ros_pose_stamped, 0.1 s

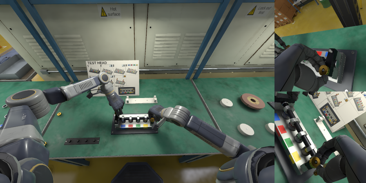R 400 -111 119, 0 0 -100, 85 53 0, 7, tips 9 37 122, 24 63 125, 6 55 121, -10 43 56, -22 42 51. L 453 123 118, 0 -1 -100, 75 66 0, 16, tips 17 -31 123, 23 -65 126, 6 -59 123, -10 -43 56, -22 -42 51. Base. Camera 116 -5 710, 65 -1 -76, -2 -100 0
right_pose: {position: {x: 0.4000, y: -0.1107, z: 0.1190}, orientation: {x: 0.486, y: 0.874, z: 0.001, w: 0.001}}
right_gripper: {position: 0.0070}
right_thumb: {thumb_x: 0.0087, thumb_y: 0.0373, thumb_z: 0.1216}
right_index: {index_x: 0.0238, index_y: 0.0634, index_z: 0.1252}
right_middle: {middle_x: 0.0060, middle_y: 0.0554, middle_z: 0.1214}
right_ring: {ring_x: -0.0100, ring_y: 0.0428, ring_z: 0.0559}
right_little: {little_x: -0.0218, little_y: 0.0418, little_z: 0.0507}
left_pose: {position: {x: 0.4527, y: 0.1230, z: 0.1184}, orientation: {x: 0.410, y: 0.912, z: -0.002, w: 0.002}}
left_gripper: {position: 0.0160}
left_thumb: {thumb_x: 0.0166, thumb_y: -0.0309, thumb_z: 0.1234}
left_index: {index_x: 0.0226, index_y: -0.0652, index_z: 0.1256}
left_middle: {middle_x: 0.0060, middle_y: -0.0585, middle_z: 0.1234}
left_ring: {ring_x: -0.0100, ring_y: -0.0429, ring_z: 0.0558}
left_little: {little_x: -0.0218, little_y: -0.0419, little_z: 0.0511}
base: {forward: 0.0000, left: 0.0000, turn_left: 0.000}

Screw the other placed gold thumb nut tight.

right_pose: {position: {x: 0.3952, y: -0.1067, z: 0.1205}, orientation: {x: 0.664, y: 0.748, z: 0.001, w: 0.001}}
right_gripper: {position: 0.0001}
right_thumb: {thumb_x: 0.0169, thumb_y: 0.0525, thumb_z: 0.1172}
right_index: {index_x: 0.0218, index_y: 0.0504, index_z: 0.1222}
right_middle: {middle_x: 0.0062, middle_y: 0.0532, middle_z: 0.1217}
right_ring: {ring_x: -0.0105, ring_y: 0.0423, ring_z: 0.0565}
right_little: {little_x: -0.0211, little_y: 0.0410, little_z: 0.0514}
left_pose: {position: {x: 0.4499, y: 0.1249, z: 0.1190}, orientation: {x: 0.597, y: 0.802, z: 0.002, w: -0.001}}
left_gripper: {position: 0.0000}
left_thumb: {thumb_x: 0.0150, thumb_y: -0.0574, thumb_z: 0.1126}
left_index: {index_x: 0.0207, index_y: -0.0465, index_z: 0.1191}
left_middle: {middle_x: 0.0060, middle_y: -0.0517, middle_z: 0.1199}
left_ring: {ring_x: -0.0101, ring_y: -0.0434, ring_z: 0.0556}
left_little: {little_x: -0.0214, little_y: -0.0419, little_z: 0.0511}
